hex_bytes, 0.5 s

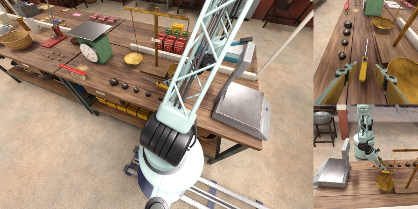R 92 632 658, -56 74 36, 55 0 84, 60. Base. Camera 748, 0 82 57, 100 0 0

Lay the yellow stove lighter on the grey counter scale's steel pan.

73F7C5B86800800800A92800800800
